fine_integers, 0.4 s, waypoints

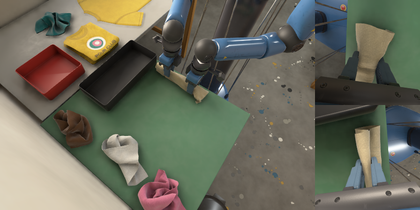R 309 -112 840, 0 0 -100, -100 0 0, 20. L 307 19 830, 0 0 -100, 100 -1 0, 39. Base. Camera 763 158 1503, -38 -28 -88, -60 80 1
30870,-11244,84003,-22121,22229,20,1978,30661,1871,82959,22324,22051,9,3879,0,0,0

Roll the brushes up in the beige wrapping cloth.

30651,-11266,83822,-22119,22213,10,1773,30556,1776,83111,22229,22149,8,3604,13,-2,1
